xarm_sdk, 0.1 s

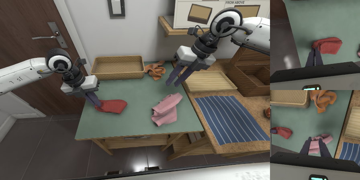R 459 -209 930, 9 25 -97, 0 -97 -25, 35. L 436 158 836, 0 -17 -99, -1 -99 17, 4. Base. Head -5 50. Camera 147 -6 1273, 64 -6 -77, -9 -100 0
right.set_servo_cartesian([458.9, -209.4, 930.4, -165.5, -4.7, -1.4])
right.set_gripper_position(230)
left.set_servo_cartesian([436.3, 157.8, 835.6, 170.4, -0.1, -0.8])
left.set_gripper_position(28)
base.move(0.0, 0.0, 0.0)
head.move(-5.1, 50.1)

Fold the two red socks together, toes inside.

right.set_servo_cartesian([458.9, -209.5, 930.4, -165.0, -4.8, -1.4])
left.set_servo_cartesian([430.7, 127.1, 874.8, 175.4, 0.0, -1.8])
left.set_gripper_position(0)
